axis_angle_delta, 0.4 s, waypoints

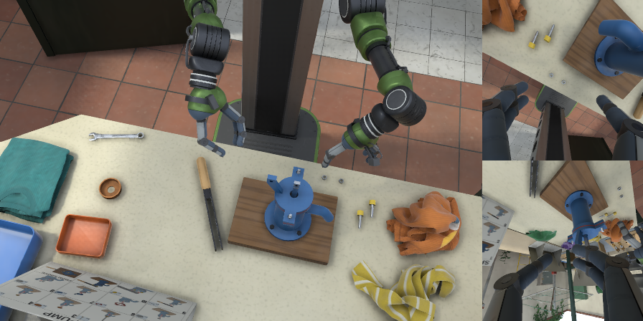R 517 -52 326, 48 53 -71, -74 67 0, 30, tips 0 -24 146, 12 23 147, -12 23 146. L 423 246 180, 4 -7 -100, 41 -91 8, 104, tips 0 61 145, 12 -60 147, -12 -60 147. Camera 1038 64 1277, -45 -8 -89, -18 98 1

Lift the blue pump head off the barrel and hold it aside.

right position: 0.0 0.0 0.0; rotation: -0.42 0.76 -0.49 0.9; gripper: 3.0; thumb: 0.0 0.0 0.0; index: 0.0 0.0 0.0; middle: 0.0 0.0 0.0
left position: 4.9 -4.2 10.0; rotation: -0.81 0.54 -0.23 0.3; gripper: 10.6; thumb: 0.0 0.1 0.0; index: 0.0 -0.2 0.0; middle: 0.0 -0.1 0.0
